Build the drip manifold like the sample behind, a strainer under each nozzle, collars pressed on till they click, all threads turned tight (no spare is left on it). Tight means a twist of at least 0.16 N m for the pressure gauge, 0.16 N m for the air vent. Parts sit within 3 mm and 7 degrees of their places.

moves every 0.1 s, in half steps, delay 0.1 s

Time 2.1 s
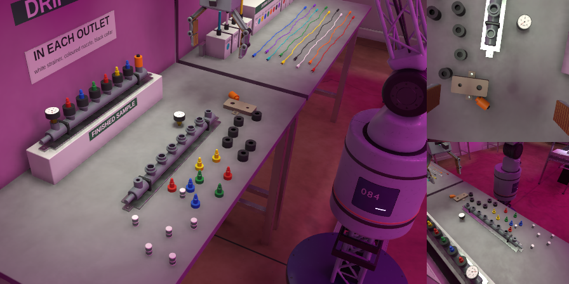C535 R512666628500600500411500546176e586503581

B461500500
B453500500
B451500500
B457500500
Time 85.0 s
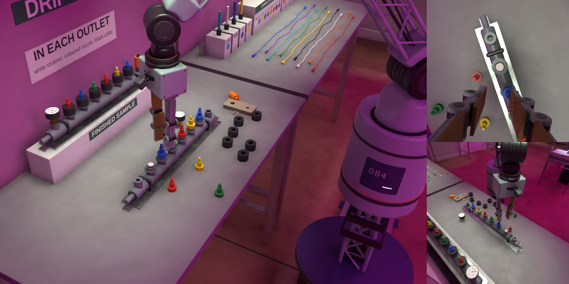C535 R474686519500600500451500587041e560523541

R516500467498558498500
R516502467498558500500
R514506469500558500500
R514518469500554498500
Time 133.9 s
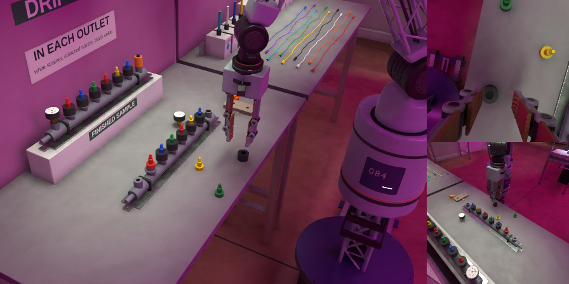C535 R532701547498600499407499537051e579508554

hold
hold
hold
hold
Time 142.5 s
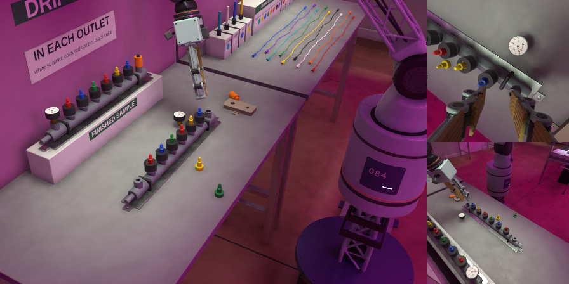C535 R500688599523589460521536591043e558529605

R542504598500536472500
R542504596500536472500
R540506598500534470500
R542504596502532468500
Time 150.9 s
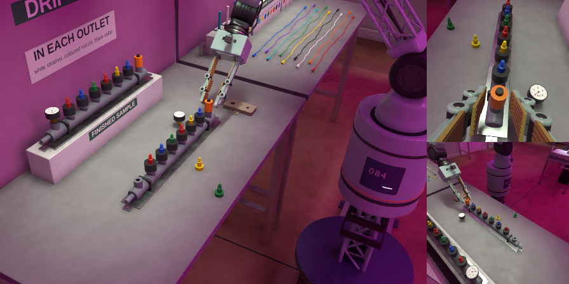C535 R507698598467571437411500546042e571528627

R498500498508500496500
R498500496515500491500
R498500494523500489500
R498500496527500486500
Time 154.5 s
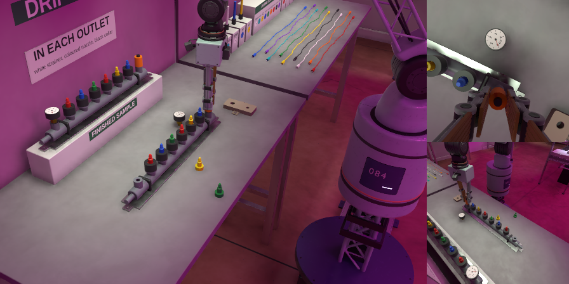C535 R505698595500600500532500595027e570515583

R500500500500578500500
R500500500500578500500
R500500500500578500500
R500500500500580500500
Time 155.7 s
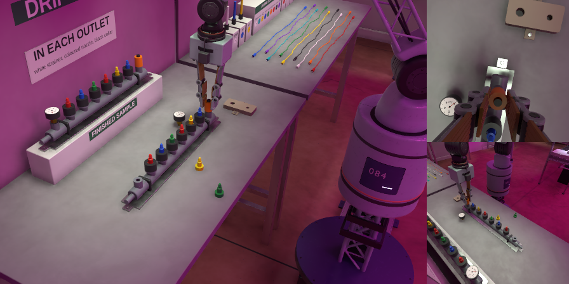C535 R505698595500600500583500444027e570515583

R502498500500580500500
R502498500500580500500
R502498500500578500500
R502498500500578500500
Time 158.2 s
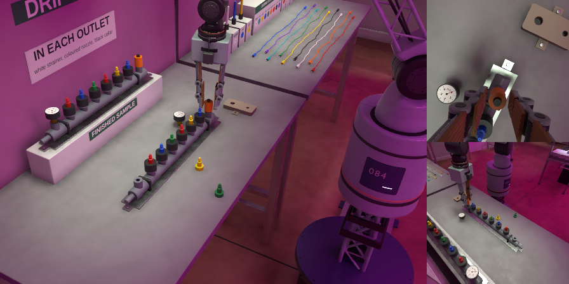C535 R505698595500600500600500497038e570515583

R500500500500420500500
R500500500502420500500
R500500500502420500500
R500500500500420498500
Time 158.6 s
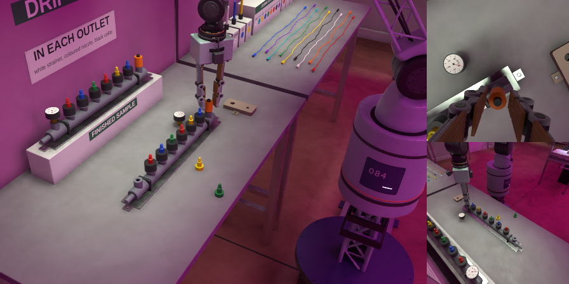C535 R505698595500600500583500556038e570515583

R500500500500420498500
R500502500500420500500
R500500500500420500500
R500500502500420500500
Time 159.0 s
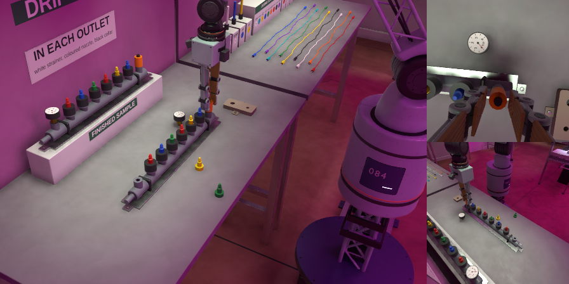C535 R505698595500600500535500594038e570515583

R500500500500422500500
R500500500500422500500
R500500500500420500500
R500500500500420500500
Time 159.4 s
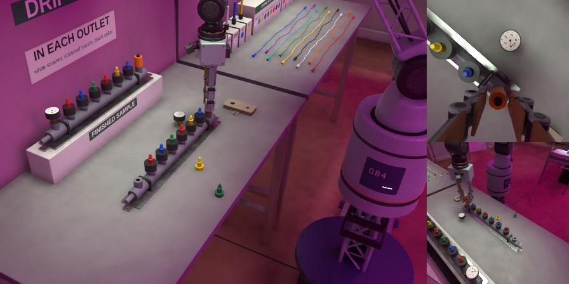C535 R505698595500600500474500597038e570515583

R500500500500420500500
R500500500500420500500
R500500500500420500500
R500500500500422500500
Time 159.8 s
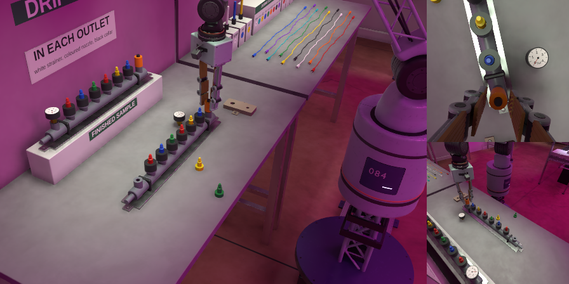C535 R505698595500600500423500563038e570515583

R500500500500422500500
R500500500500420500500
R500500500500420500500
R500500500500420500500
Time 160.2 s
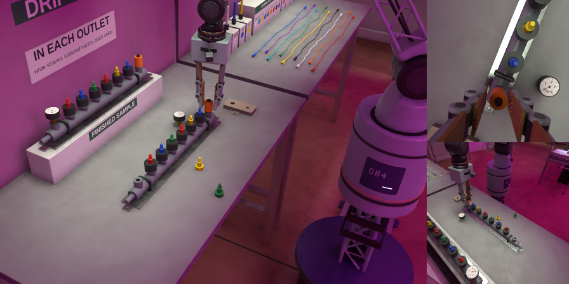C535 R505698595500600500400500507038e570515583

R500500500500420500500
R500500500500420500500
R500500500500422500500
R500500500500422500500
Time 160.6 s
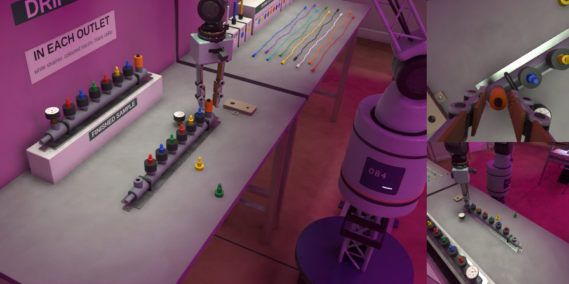C535 R505698595500600500415500447038e570515583

R500500500500420500500
R500500500500422500500
R500500500500448500500
hold
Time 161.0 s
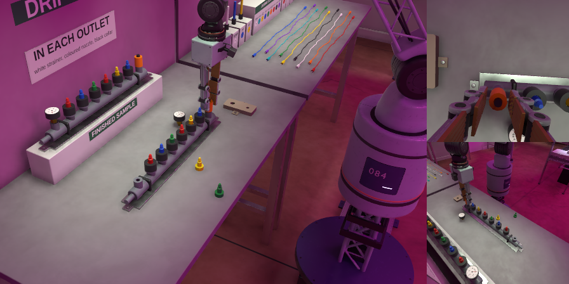C535 R505698595500600500458500409038e570515583

R500500500500498500500
R500500500500500500480
hold
hold
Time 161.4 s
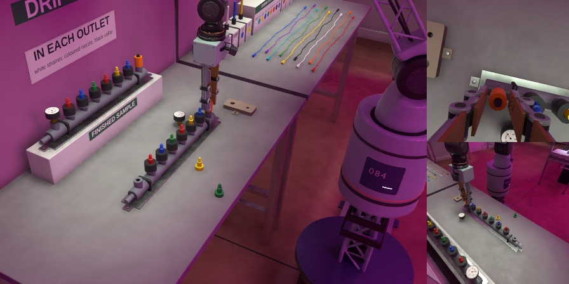C535 R505698595500600500462500408034e570515583

hold
hold
hold
R500500500500504500500
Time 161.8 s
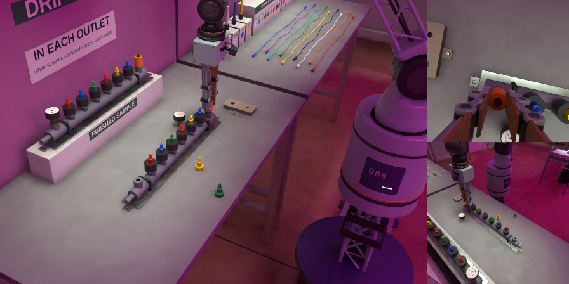C535 R505698595500600500462500408027e570515583

R500500500500528500500
R500500500500560500500
R500500500500578500500
R500500500500580500500
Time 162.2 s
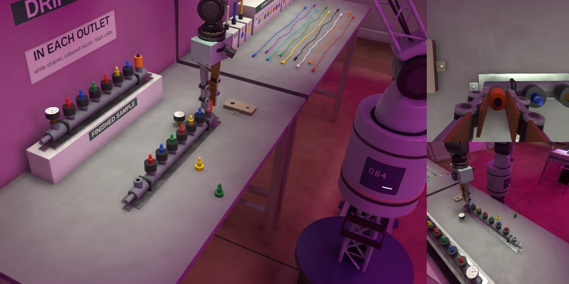C535 R505698594500600500429500429027e570515583

R500500500500580500500
R500500502500580500500
R500500502500580500500
R500500502500580500500
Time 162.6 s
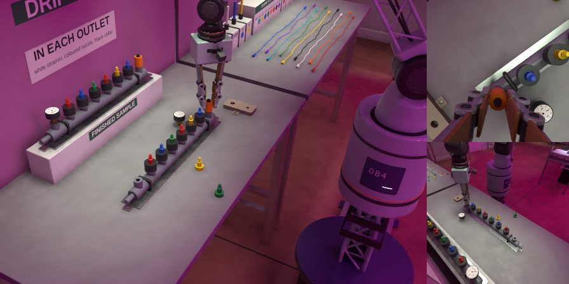C535 R505698594500600500403500476027e570515583

R500500500500580500500
R500500500500580500500
R502498502500578500500
R502498502500580500500
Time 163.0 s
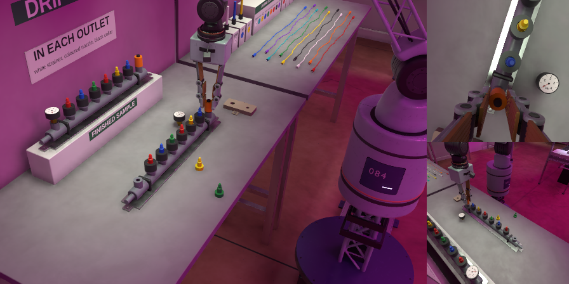C535 R505698594500600500410500544027e570515583

R502498502500580500500
R502498500500580500500
R502498500502580500500
R502498500500580500500
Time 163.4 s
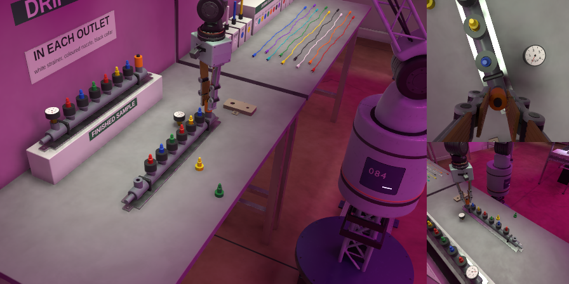C535 R505698594500600500446500584027e570515583

R502498502500580500500
R502498500502580500500
R502498500502580500500
R502498500500580500500
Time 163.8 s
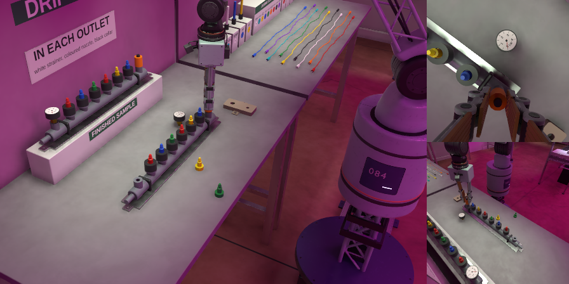C535 R505698595500600500512500599027e570515583

R502498500500580500500
R502498500500580500500
R502498500500580500500
R502498500500580500500
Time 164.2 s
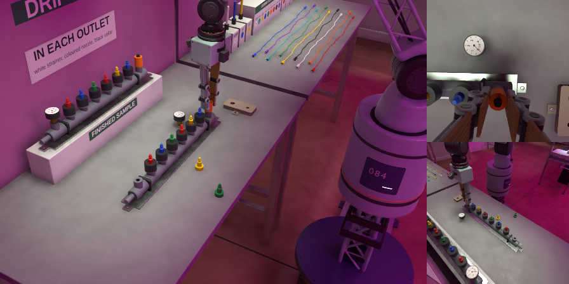C535 R505698595500600500568500573027e570515583

R502498500500580498500
R502498498500580500500
R502498498500578500500
R502498498500578498500
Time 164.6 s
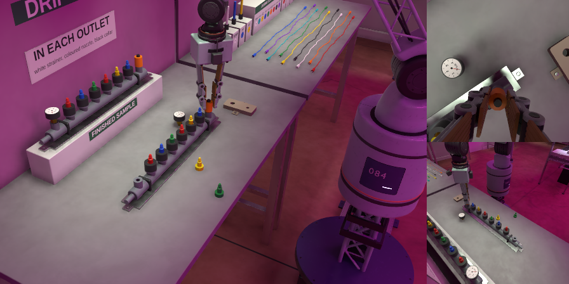C535 R505698595500600501598500521027e570515583

R502498500498580500500
R502498498500580500500
R500498498500580500500
R500498498498580500500
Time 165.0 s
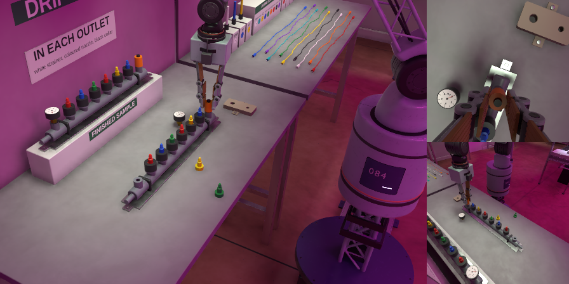C535 R505698595500600501592500460027e570515583

R500498500498580500500
R500498500500578500500
R500498500500580500500
R500498498500580500500
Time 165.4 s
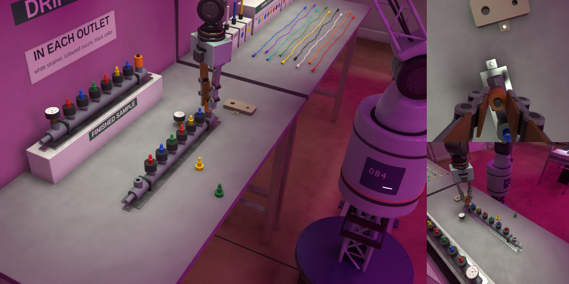C535 R505698595500600500551500414027e569515583

R500498498500580500500
R500498500500574502500
R500498500500544502500
R500496500500514500500
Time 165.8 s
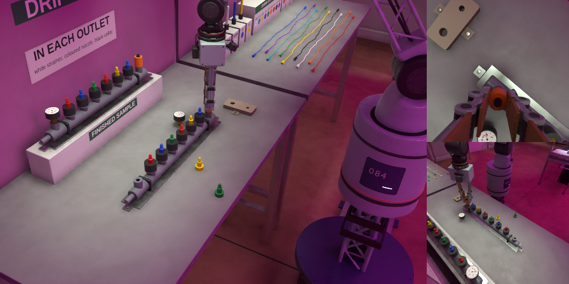C535 R505698595500600500503500400027e569515583

hold
hold
R500496500500500500511
hold
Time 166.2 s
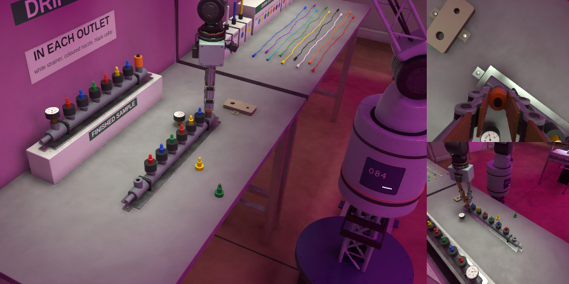C535 R505698595500600500502500400027e569515583

hold
R500498500
R500502500500494500500
R500502500500466500500
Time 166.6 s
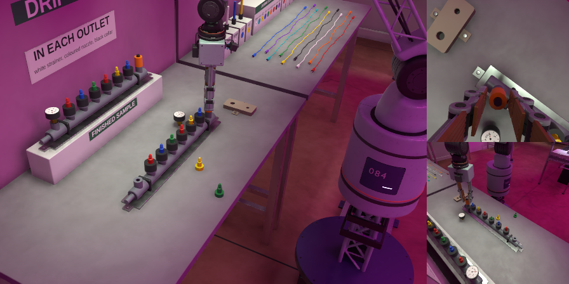C535 R505698595500600500504500400038e570515583

R500500500500434500500
R500500500500422500500
R500500500500420500500
R500500500500420500500
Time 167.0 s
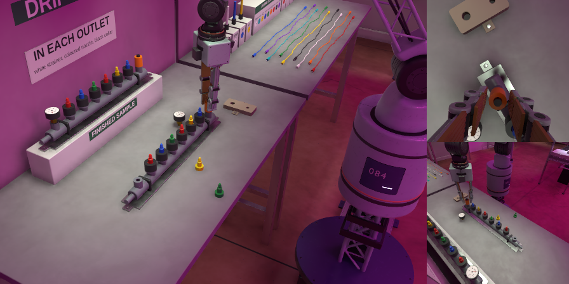C535 R505698595500600500556500417038e570515583

R500500500500420498500
R500500500500420498500
R500500500500420500500
R500500500500420500500
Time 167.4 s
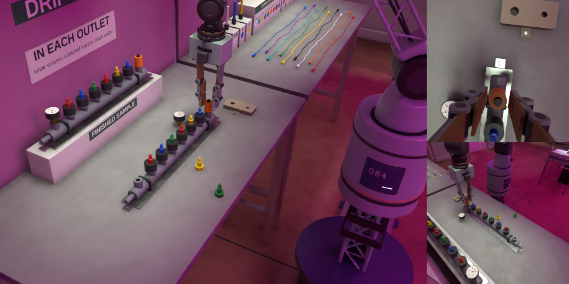C535 R505698595500600500594500465038e570515583

R500500500500420500500
R500500500500420500500
R500500500500420500500
R500500500500420500500
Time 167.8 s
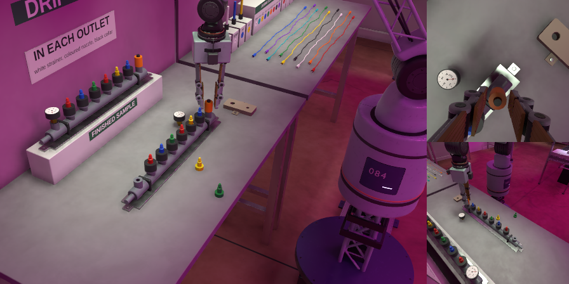C535 R505698595500600500596500526038e570515583

R500500500500420500500
R500500500500422500500
R500500500500420500500
R500500500500420500500
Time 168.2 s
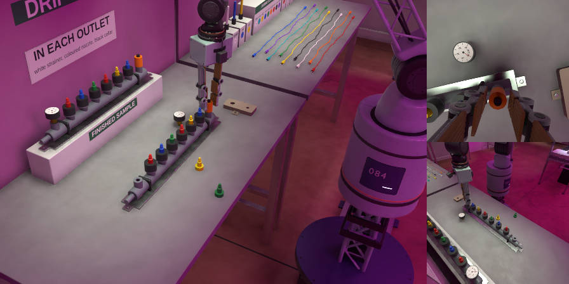C535 R505698595500600500563500578038e570515583

R500500500500422500500
R500500500500420500500
R500500500500420500500
R500500500500420500500
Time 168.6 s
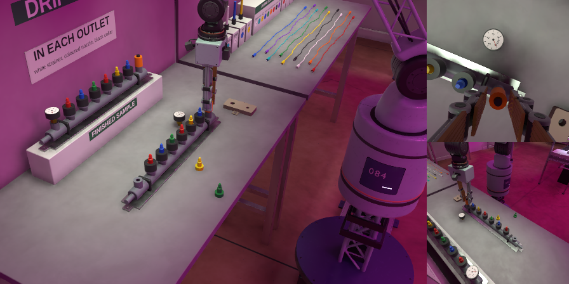C535 R505698595500600500506500600038e570515583

R500500500500420500500
R500500500502420500500
R500500500502420500500
R500500500500422500500
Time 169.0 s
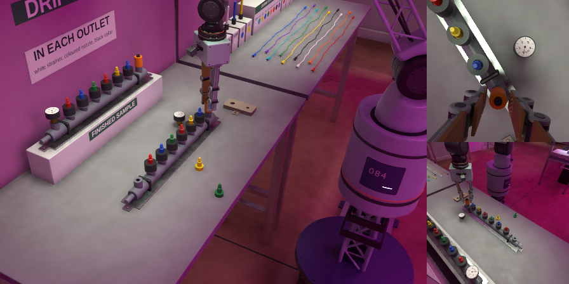C535 R505698594500600500447499585038e570515583

R500500500500420498500
R500500500500420500500
R500500500500420500500
R502498502500420500500
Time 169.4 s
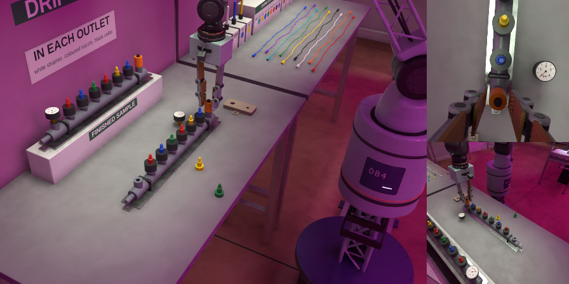C535 R505698595500600500407500538038e570515583

R500500500500422500500
R500502500500422500500
R500500500500420500500
R500500500500420500500
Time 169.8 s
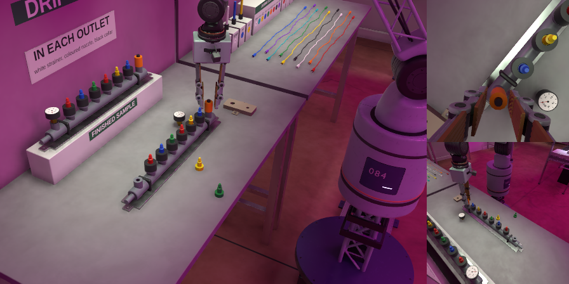C535 R505698595500600500403500478038e570515583

R500500500500420500500
R500500500500420500500
R500500500500420500500
R500500500500422500500
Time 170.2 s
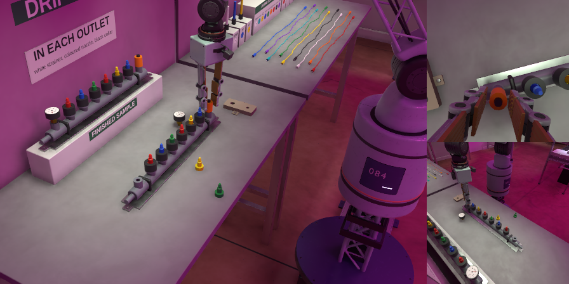C535 R505698595500600500434500425038e570515583

R500500500500432500500
R500500500500462500500
R500500500500488500500
hold
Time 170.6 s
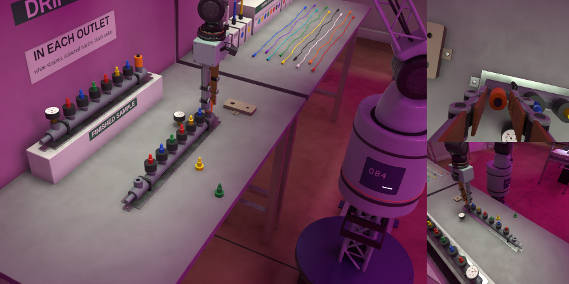C535 R505698595500600500462500407038e570515583

R500500500500502500480
hold
hold
hold
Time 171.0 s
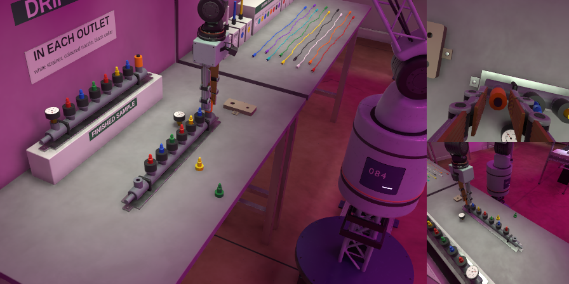C535 R505698595500600500461500408034e570515583

hold
hold
R500500500500510500500
R500500500500540500500
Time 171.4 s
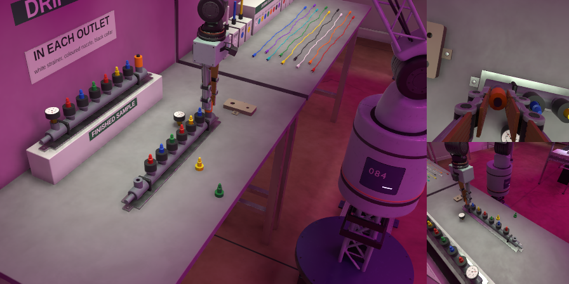C535 R505698595500600500460500408027e570515583

R500500500500568500500
R500500500500580500500
R500500500500580500500
R500500500500580500500
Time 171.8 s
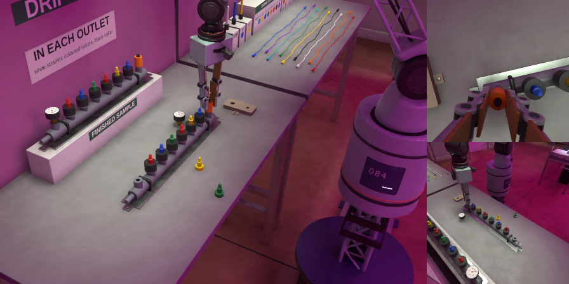C535 R505698594500600500416500446027e570515583

R500500502500580500500
R500500502500580500500
R500498502500580500500
R500498500500580500500
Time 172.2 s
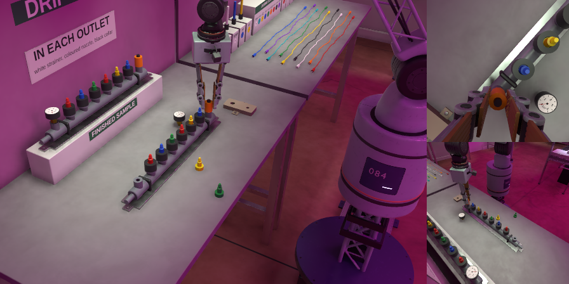C535 R505698594500600500400500505027e570515583

R500498500500580500500
R502498502500580500500
R502498502500580500500
R502498502500580500500
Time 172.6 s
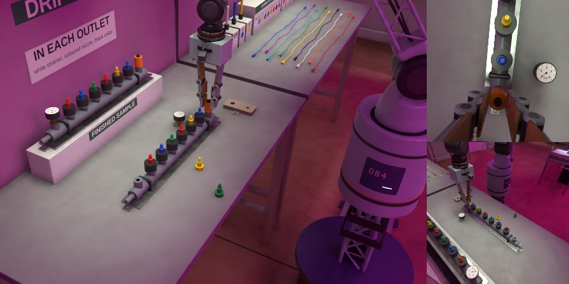C535 R505698594500600500422500562027e569515583

R502498500500578500500
R502498500500578500500
R502498500500580500500
R502498500500582500500
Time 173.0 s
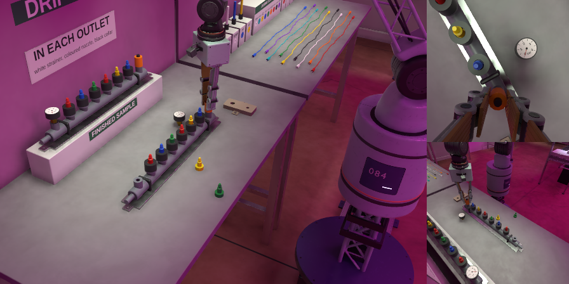C535 R505698595500600500472500596027e569515583

R502498500500580500500
R502498500500580500500
R502498500500580500500
R502498500500580500500
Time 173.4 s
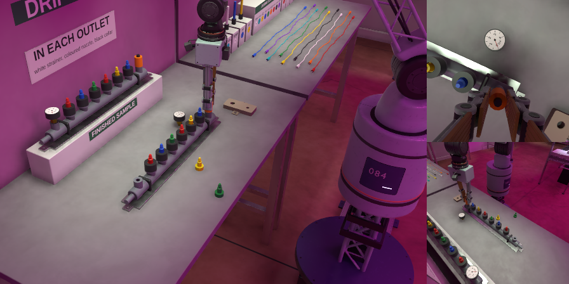C535 R505698595500600500533500594027e570515583

R502498500500580500500
R502498500500580500500
R502498500500580500500
R502498498500580500500
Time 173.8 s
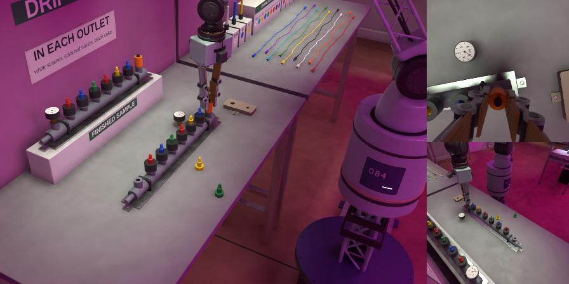C535 R505698595500600500582500557027e570515583

R502498498500580500500
R502498498500580500500
R502498500500580500500
R502498500500580500500
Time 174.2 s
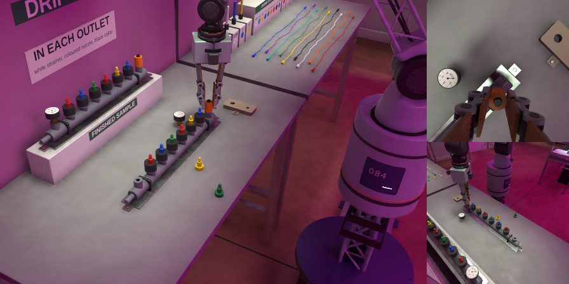C535 R505698595500600500600500499027e570515583

R500498498500580500500
R500498498500580500500
R500498498500578500500
R500498500500580500500
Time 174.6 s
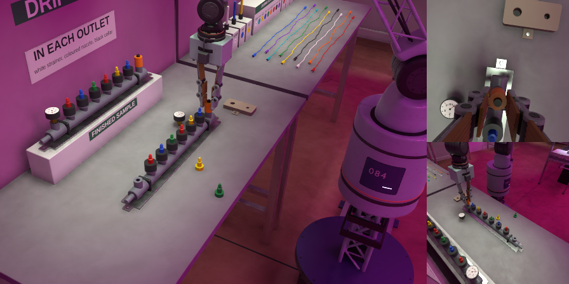C535 R505698595500600501585500447027e569515583

R500498500500580500500
R500498500500580500500
R500498500500580500500
R500498500500580502500
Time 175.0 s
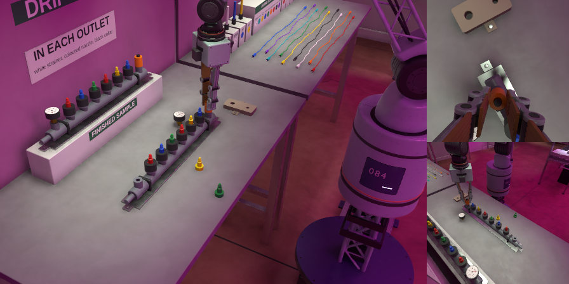C535 R505698595501600500531500405027e569515583

R500496500500564502500
R500496500500532500500
hold
hold
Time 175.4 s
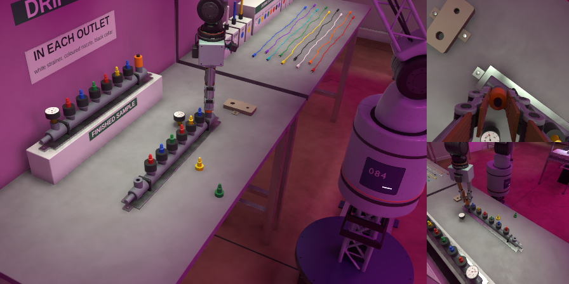C535 R505698595500600500502500400027e569515583

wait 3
R500492500
hold
hold
R500492500500500500511
hold
hold
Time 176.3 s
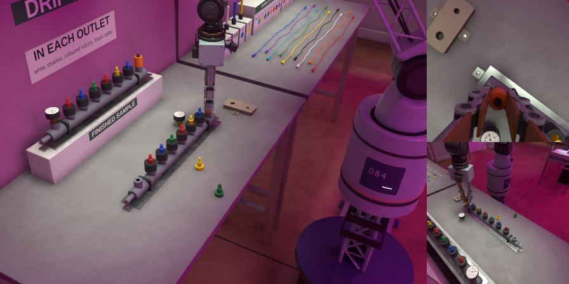C535 R505698595500600500502500400029e570515583

hold
R500502500500486500500
R500502500500456500500
R500502500500430500500
